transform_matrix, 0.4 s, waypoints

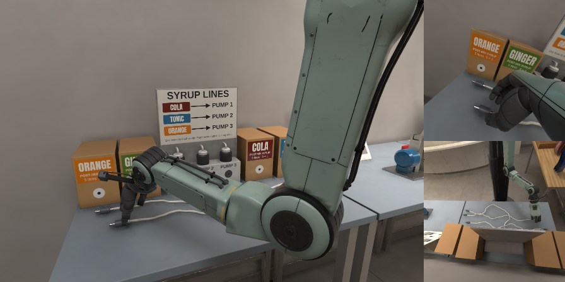R 627 86 46, 25 23 -94, 87 -48 11, 32, tips 19 31 149, 31 82 150, 8 82 150, -13 49 79. Base. Camera -28 319 438, 72 -64 -26, -67 -74 -1
matrix: 0.431 0.869 0.245 0.627 0.844 -0.484 0.232 0.086 0.321 0.107 -0.941 0.046; gripper: 0.032; thumb: 0.019 0.031 0.149; index: 0.031 0.082 0.150; middle: 0.008 0.082 0.150; ring: -0.013 0.049 0.079
base: 0.000 0.000 0.000

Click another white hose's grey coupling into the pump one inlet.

matrix: 0.448 0.872 0.196 0.631 0.835 -0.486 0.258 0.093 0.321 0.048 -0.946 0.019; gripper: 0.033; thumb: 0.020 0.030 0.148
